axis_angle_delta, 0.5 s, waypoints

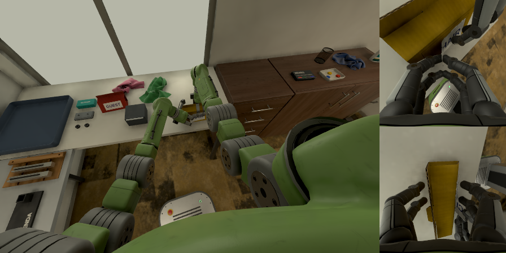R 610 -247 48, -18 2 -98, -98 12 18, 69, tips 18 -43 147, 18 42 146, -18 42 147, -18 -43 146. L 552 -163 45, 7 -54 -84, -75 -59 31, 0, tips 18 5 146, 18 -6 147, -18 -4 146, -18 6 146. Base. Head -18 58. Camera 100 -22 757, 50 -16 -85, -30 -95 0

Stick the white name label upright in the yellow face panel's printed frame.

right position: -0.4 0.0 -1.0; rotation: -0.22 -0.97 0.14 0.1; gripper: 4.1; thumb: 0.0 0.8 0.0; index: 0.0 -1.0 0.0; middle: 0.0 -1.0 0.0; ring: 0.0 1.0 0.0
left position: 0.0 0.0 0.0; thumb: 0.0 -1.3 -0.7; index: 0.0 2.1 -1.2; middle: 0.0 1.9 -1.0; ring: 0.0 -1.8 -0.9
